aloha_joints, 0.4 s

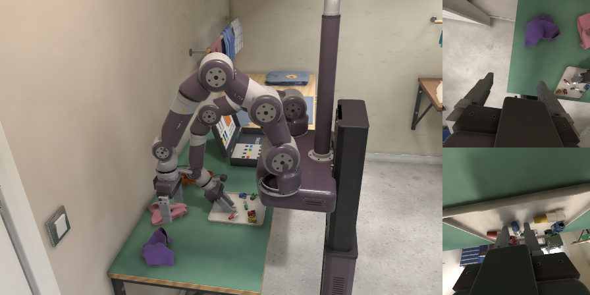R joints -11 76 21 73 6 49 2, 308 -123 23, -62 -4 -79, 6 -100 1, 32. L joints 14 16 22 111 0 31 -14, 391 269 291, 0 0 -100, 0 -100 0, 94. Torso joints 903. Base. Camera -45 1204 1040, 24 -85 -47, -97 -24 -6
[0.237, 0.287, 0.384, 1.937, 0.001, 0.533, -0.237, 1.00, -0.193, 1.333, 0.358, 1.268, 0.103, 0.847, 0.042, 0.34, 0.903, 0.000, 0.000, 0.000]

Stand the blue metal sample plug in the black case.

[0.237, 0.287, 0.384, 1.937, 0.001, 0.533, -0.237, 1.00, -0.193, 1.336, 0.357, 1.265, 0.102, 0.850, 0.043, 0.13, 0.903, 0.000, 0.000, 0.000]
